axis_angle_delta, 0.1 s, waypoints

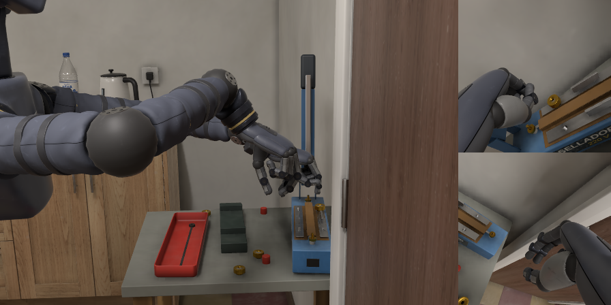R 591 -179 202, 0 0 -100, 97 -23 0, 11, tips 15 34 125, 23 59 125, 7 60 126, -10 40 66, -21 39 60. L 730 81 102, 30 -7 -95, -93 22 -31, 0, tips 28 -77 98, 14 -69 125, 6 -44 74, -10 -41 65, -21 -39 60. Base. Camera 374 -1163 525, 13 96 -24, 99 -14 -2

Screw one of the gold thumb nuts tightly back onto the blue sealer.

right position: 0.0 0.1 0.0; gripper: 1.1; thumb: 0.0 0.0 0.0; index: 0.0 -0.1 0.0; middle: 0.0 0.0 0.0; ring: 0.0 0.0 -0.1; little: 0.0 0.0 0.0
left position: 0.7 -0.7 0.0; rotation: -0.06 0.43 0.90 12.8; thumb: -1.2 4.9 2.6; index: 0.1 0.1 0.0; middle: 0.0 0.1 -0.1; little: 0.0 0.0 0.0
base: 0.0 0.0 0.0
